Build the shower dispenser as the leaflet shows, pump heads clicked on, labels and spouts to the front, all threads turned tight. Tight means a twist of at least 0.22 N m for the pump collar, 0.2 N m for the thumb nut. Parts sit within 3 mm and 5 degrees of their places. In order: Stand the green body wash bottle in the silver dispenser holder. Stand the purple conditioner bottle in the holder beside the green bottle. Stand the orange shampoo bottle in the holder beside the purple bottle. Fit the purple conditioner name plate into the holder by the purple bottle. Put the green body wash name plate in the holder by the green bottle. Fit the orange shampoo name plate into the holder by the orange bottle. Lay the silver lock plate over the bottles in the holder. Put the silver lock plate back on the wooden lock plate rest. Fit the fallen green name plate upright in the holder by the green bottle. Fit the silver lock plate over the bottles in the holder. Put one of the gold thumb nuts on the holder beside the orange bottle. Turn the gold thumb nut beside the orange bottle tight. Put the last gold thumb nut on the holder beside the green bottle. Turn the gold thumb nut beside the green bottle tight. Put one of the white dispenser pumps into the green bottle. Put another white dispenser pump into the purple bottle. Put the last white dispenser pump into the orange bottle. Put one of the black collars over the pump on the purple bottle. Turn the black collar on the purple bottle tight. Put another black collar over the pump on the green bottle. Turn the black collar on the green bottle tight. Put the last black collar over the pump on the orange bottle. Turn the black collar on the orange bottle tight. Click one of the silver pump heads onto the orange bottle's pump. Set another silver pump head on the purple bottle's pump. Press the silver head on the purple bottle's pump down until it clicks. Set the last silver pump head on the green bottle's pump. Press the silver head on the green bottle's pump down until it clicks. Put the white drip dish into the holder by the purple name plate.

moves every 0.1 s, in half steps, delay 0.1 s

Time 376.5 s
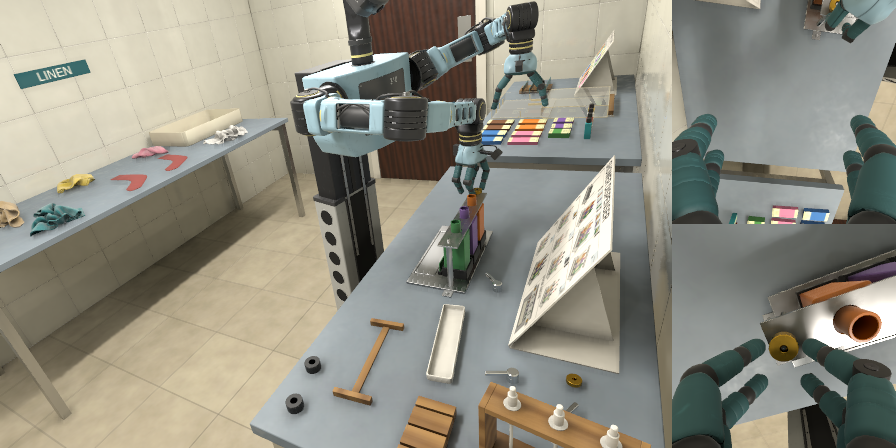C527 R576634532500600500431500427029t519478631i519523631m481522631r481478631e526561477 L618585558500600500409500540112t519566631i519433631m481434631r481566631e618547632

R491498489500424500500t500505500i500496500m500495500r500504500
R496498498500486500500t500501500i500496500m500496500r500504500
R501498508500552500500t500502499i500499500m500499499r500501500
R507500514500600500500t500514495i500481493m500481492r500518493e513498515
R511500515500628500500t500526487i500465480m500466480r500533481
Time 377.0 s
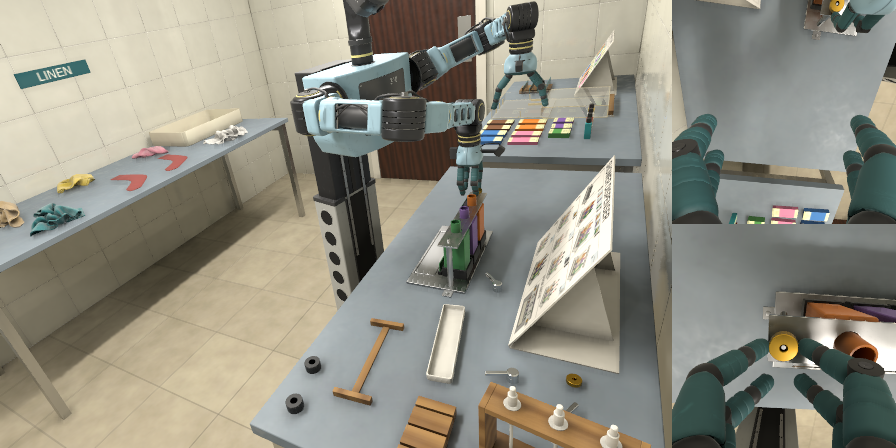C527 R575634532500600500450500413022t519481631i519519631m481516631r481483631e525561476 L618585558500600500409500540112t519566631i519433631m481434631r481566631e618547632

R515500513500638500500t500530483i500458471m500462473r500538473
R517498511500640500500t500525486i500463476m500476483r500524483
R518498505500640500500t500522489i500467481m500480487r500520487
R518498501500640498500t500520491i500469483m500482489r500518489
R518498497500642498500i500470484m500483490r500517490
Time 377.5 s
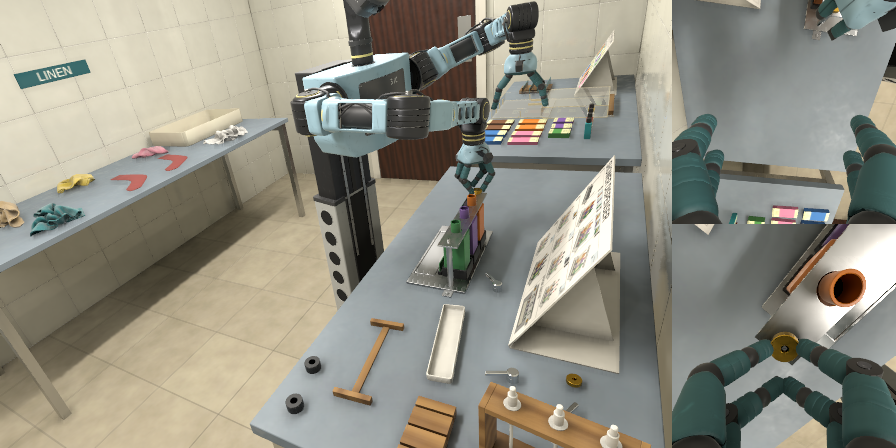C527 R579634534499600500401499490017t518484630i519517630m481504626r481494626e527561479 L618585558500600500409500540112t519566631i519433631m481434631r481566631e618547632

R516498493498642498500t500519491m500484490
R515498489500642500500t501518492i500471485m500485491r500516491
R513498487500642500500i500472485r500515491
R511498483500640500500i500472486m500486492r500515492
R507498480500640500500
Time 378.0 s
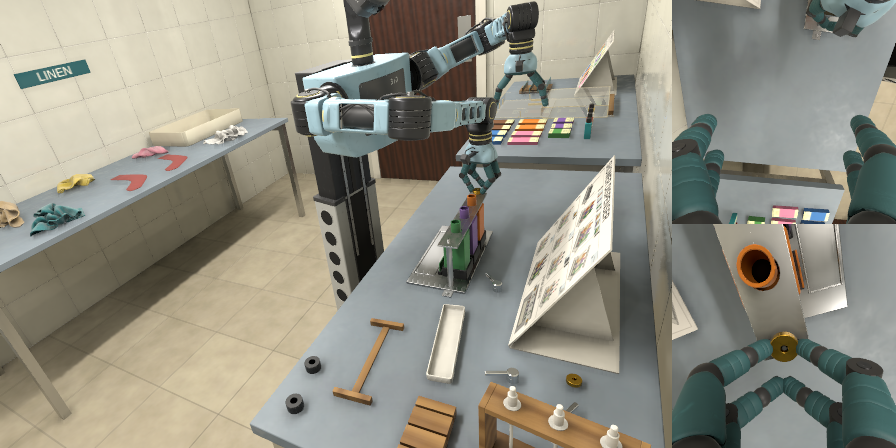C527 R583634532500600500437500577018t519484630i519517630m481504626r481494626e528562481 L618585558500600500409500540112t519566631i519433631m481434631r481566631e618547632

R503498478500642500500t500509497i500485494m500493496r500508496
R497498478498642500500t499500500i500499500m500500499r500500499
R495498482498618500500t500498500i500502500m500502500r500498500
R495498490500576500500t500496500i500504500m500504500r500496500
Rt500494500i500506500m500511502r500491502
